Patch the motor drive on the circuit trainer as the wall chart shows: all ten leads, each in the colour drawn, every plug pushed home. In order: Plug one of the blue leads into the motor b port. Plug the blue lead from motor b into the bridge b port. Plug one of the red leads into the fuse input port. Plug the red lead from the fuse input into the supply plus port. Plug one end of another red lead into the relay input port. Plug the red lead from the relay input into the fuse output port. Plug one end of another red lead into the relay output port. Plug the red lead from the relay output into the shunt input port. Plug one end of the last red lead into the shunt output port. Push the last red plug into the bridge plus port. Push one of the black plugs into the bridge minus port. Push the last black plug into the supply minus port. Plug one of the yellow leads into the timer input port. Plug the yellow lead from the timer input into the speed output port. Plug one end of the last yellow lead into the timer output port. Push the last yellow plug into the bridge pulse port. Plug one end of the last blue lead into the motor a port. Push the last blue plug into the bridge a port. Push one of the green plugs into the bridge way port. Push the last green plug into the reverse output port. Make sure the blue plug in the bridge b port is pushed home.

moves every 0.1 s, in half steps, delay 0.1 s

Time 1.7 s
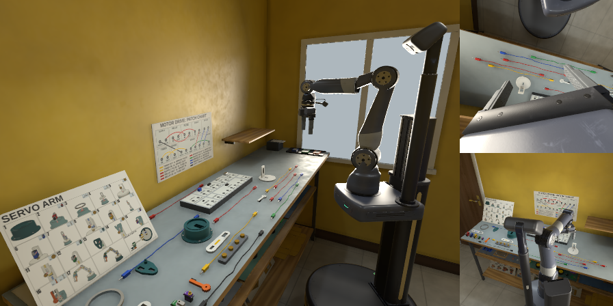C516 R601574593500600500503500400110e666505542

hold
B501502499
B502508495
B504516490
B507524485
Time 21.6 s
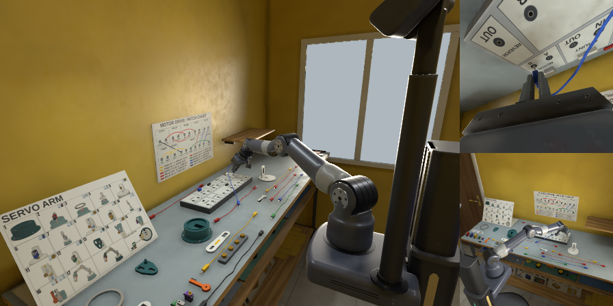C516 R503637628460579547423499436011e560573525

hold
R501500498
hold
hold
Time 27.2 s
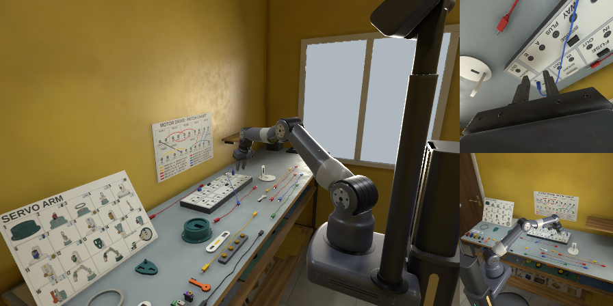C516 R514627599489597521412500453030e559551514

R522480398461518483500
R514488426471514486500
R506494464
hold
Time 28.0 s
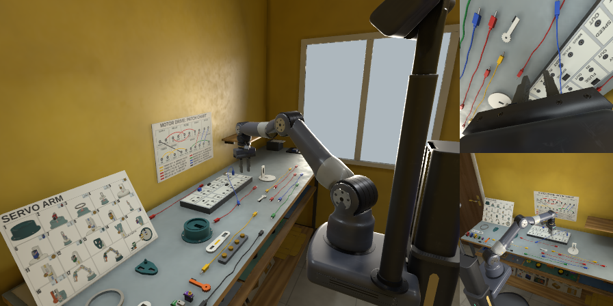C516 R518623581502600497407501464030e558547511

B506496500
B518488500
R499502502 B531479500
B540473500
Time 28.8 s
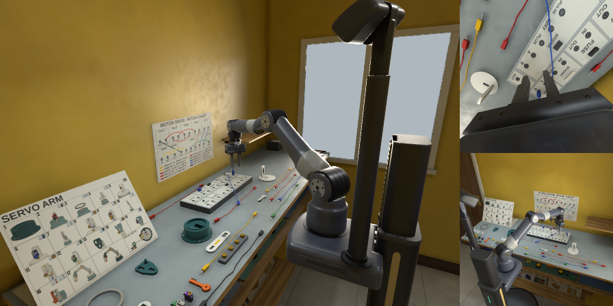C516 R504623609502600497407501464030e544547539

B514491500
hold
hold
hold
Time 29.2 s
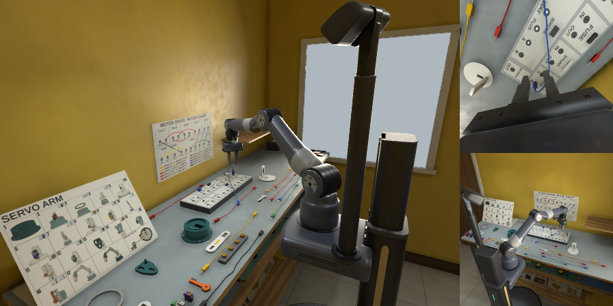C516 R502623612502600497407500464030e543547542

hold
R504506472492504497500
R507512440480510494500
R508518413469516490500
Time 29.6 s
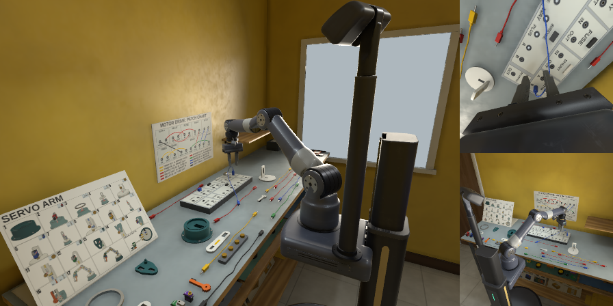C516 R503625606503599490405500467030e542546541

R511524393460520489500
R514528376453522489500
R514530369448524489500
R515532368446526492500
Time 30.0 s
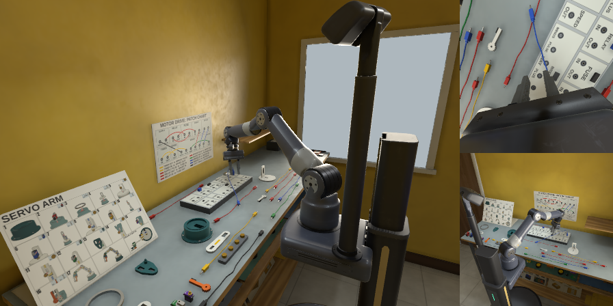C516 R505631580507590456401500484030e541545540

R514532372447526495500
R513534385450522497500
R508538405458518499500
R504538434469514500500
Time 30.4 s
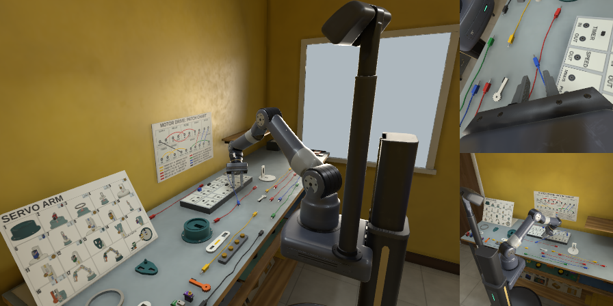C516 R507639555500568427400500501030e541547542

R503534462481510500500
R503520483490506501500
R503506495
hold
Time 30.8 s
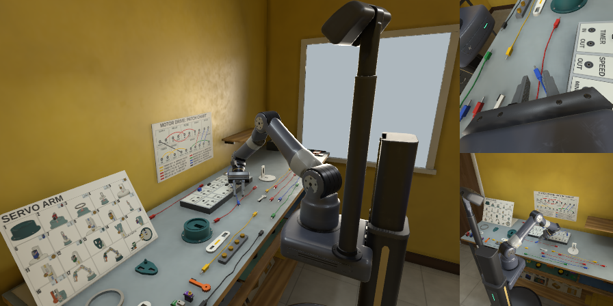C516 R507644550496561421400500506030e541551544

hold
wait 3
R500510488506488502500
R498520477513478501500
R497520475513478501500
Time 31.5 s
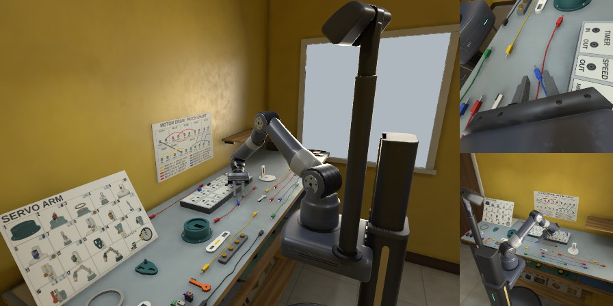C516 R507646548502565424400500497030e539550542

R501518477512482500500
R502518482507488500500
R502514489504494500500
R502508494
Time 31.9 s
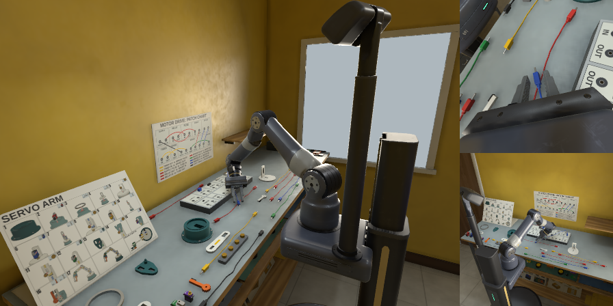C516 R507650544509569429401500488030e536549539

R502502497500500500470
hold
hold
hold
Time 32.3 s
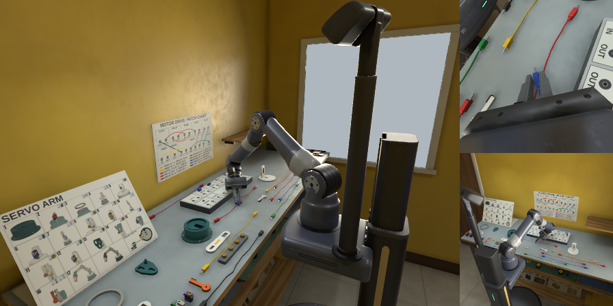C516 R507651544509569428401500487012e535549539

hold
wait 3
R501476503511494502500
R504456509521490504500
R507448523532486506500
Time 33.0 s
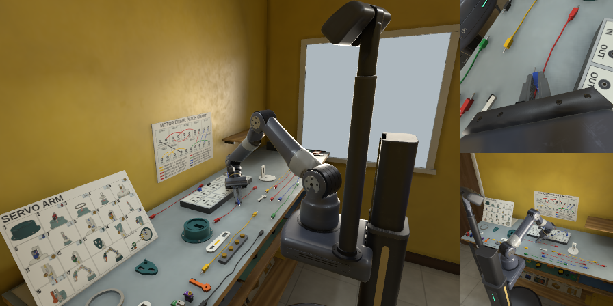C516 R507649544510571431401500486011e536547537

R511450542540482508500
R514462561547478511500
R517474574550476515500
R519478583550476518500
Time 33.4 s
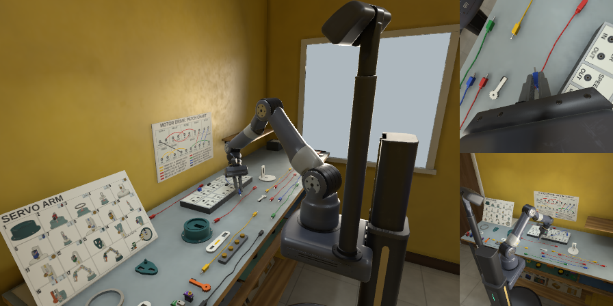C516 R509639555512591460405499470011e543531526

R519480586551478520500
R517484582550478522500
R517486582549478524500
R516486583548476525500
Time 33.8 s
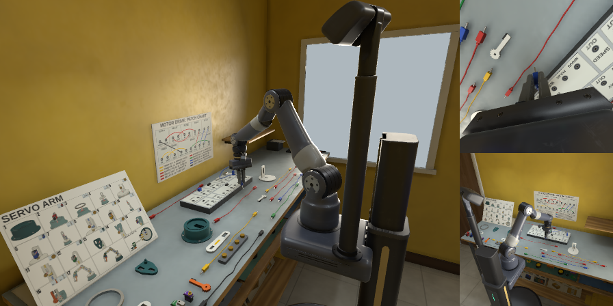C516 R513635572502600494410499456011e549524522

R515488585547476527500
R511496580541478528500
R507500575537480531500
R506506563531484526500
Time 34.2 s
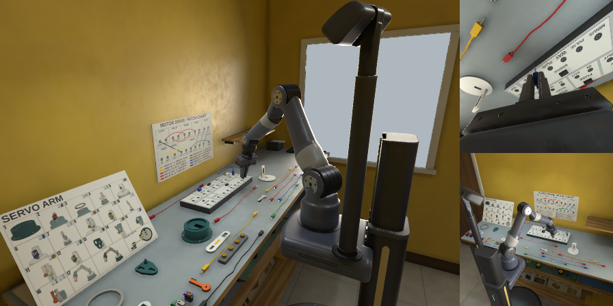C516 R515633592477593528421499438011e558521522

R503510547523488519500
R499512535518492513500
R497512527512494510500
R497510519509494508500
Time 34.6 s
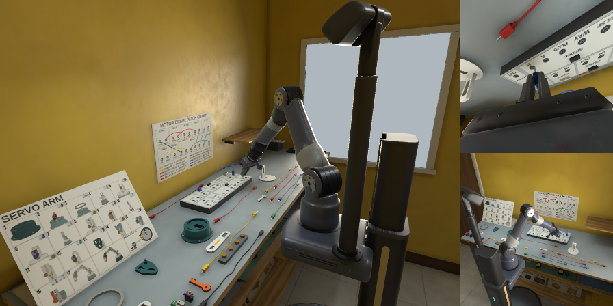C516 R516636602463584540427500432011e560524528

R498510515506496506500
R499504509
hold
hold
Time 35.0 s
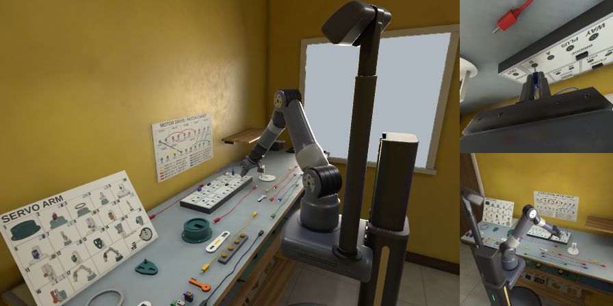C516 R515637605459581542429500430011e560526530

R501500498
hold
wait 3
R501500498
R499504497
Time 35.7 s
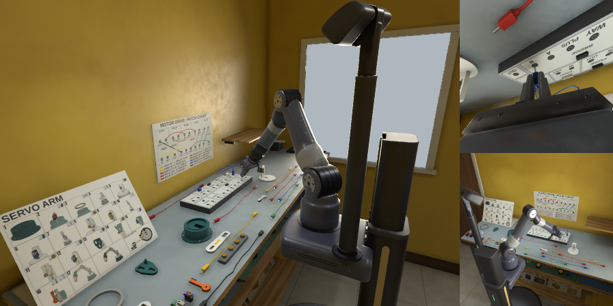C516 R515637605459581542429500430011e560526530

R499506497
R497506501
R499504502
R499504502
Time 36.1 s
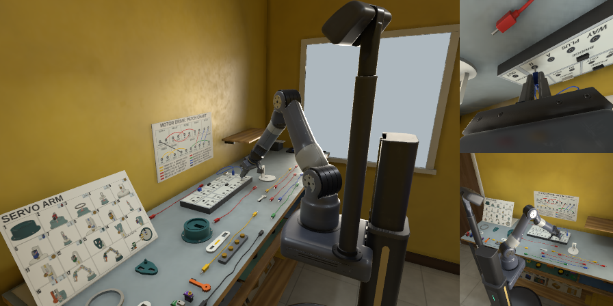C516 R515639605459581542429500430011e559527531

hold
R501504498
R501508498
R502512497
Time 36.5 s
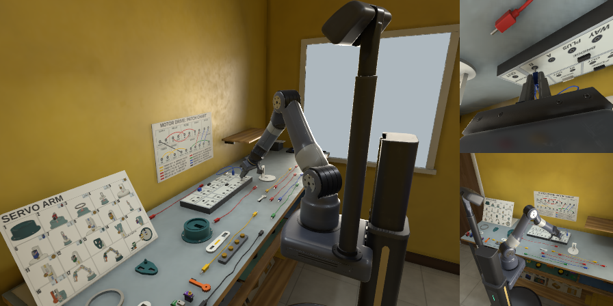C516 R515640605459581542428500430011e559527531

R502514497
R502514497
R502516497
R503514495
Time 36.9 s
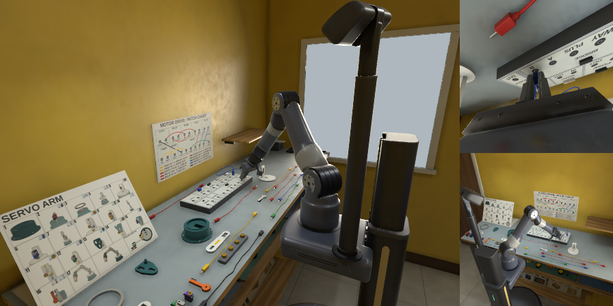C516 R515642605459580543429500430011e558528532

R502518497
R502524497
R502526497498500496500
R502530497
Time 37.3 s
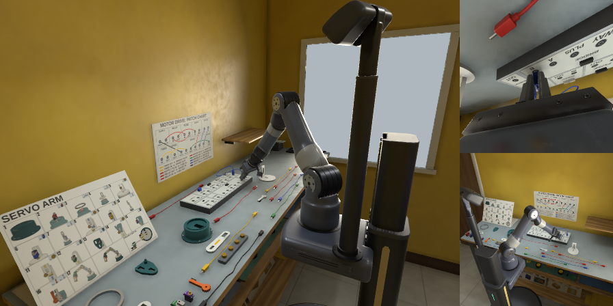C516 R515642605458580543428501430011e558529533

R501500498498500499500
hold
hold
hold
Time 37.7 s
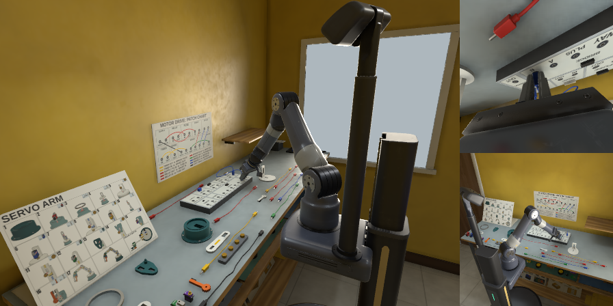C516 R514643605459581543429500430011e558529533

hold
hold
R501498498
hold
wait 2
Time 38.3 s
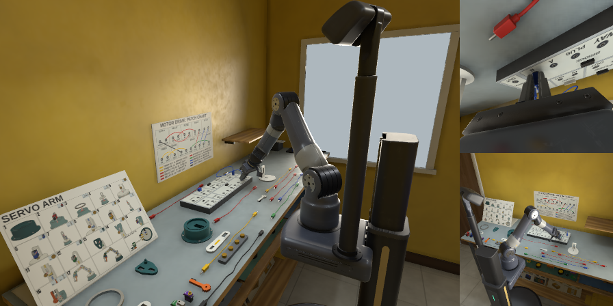C516 R515643605459580543428500430011e558529533

R501498498500500500510
R501498498500500500506
hold
hold
R502494497498498499513
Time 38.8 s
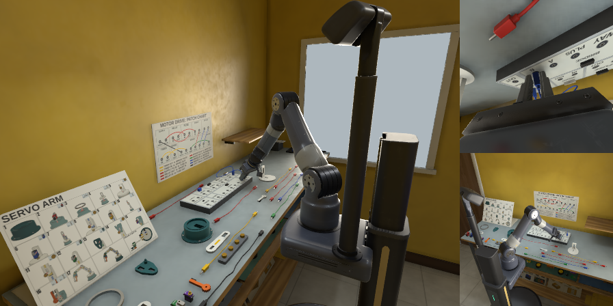C516 R515643605459581543428500430017e558529533

R511478486496492495500
R519460477493484493500
R524442470489472488500
R522430469487462483500
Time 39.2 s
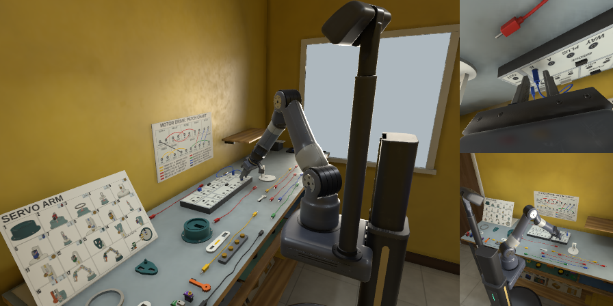C516 R517637602458584535435500424030e562524528

R515418472486456477500
R506408475487452473500
R489406484488450471500
R473408490490448470500
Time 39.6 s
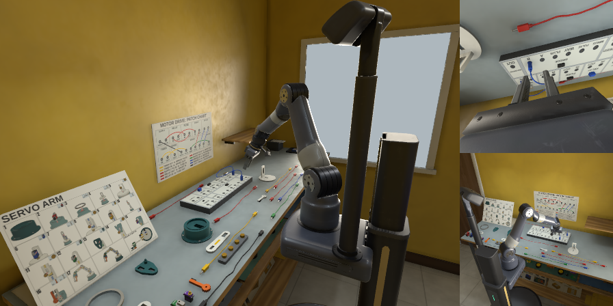C516 R519618596466593514464501407030e564519522

R457416494493448470500
R440430493495450471500
R422454489499450471500
R410482486502450471500
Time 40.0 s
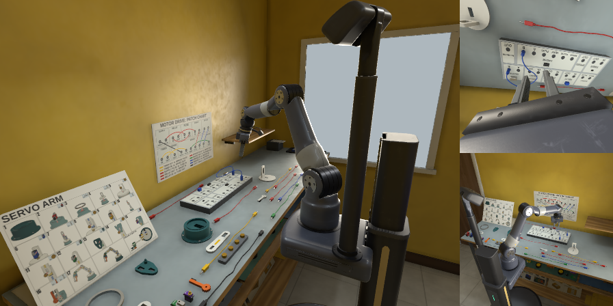C516 R509601595486599500502500400030e554524524

R405510485505448470500
R405530485508448472500
R411540487512450474500
R417548490514450474500
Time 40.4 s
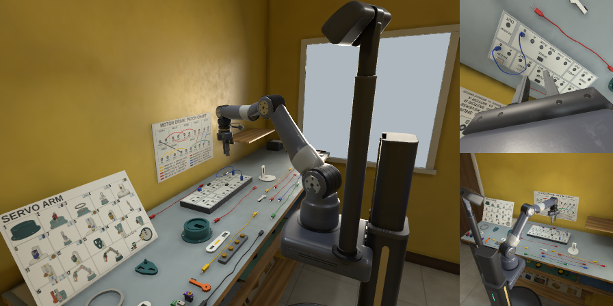C516 R491603593506600502536500407030e540533527

R421554495516450475500
R425558500518450478500
R429562507522450481500
R435566513523450482500
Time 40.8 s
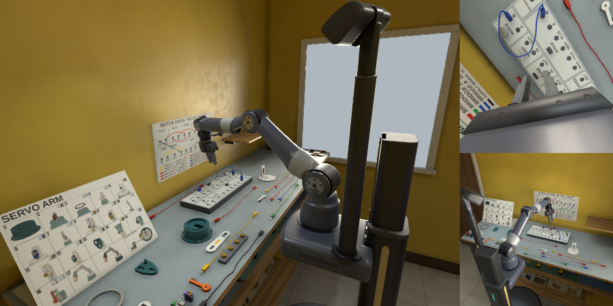C516 R471617592522595522572500430030e520551525

R440572517524450484500
R448570522525452487500
R458568521525458490500
R467564522523464493500
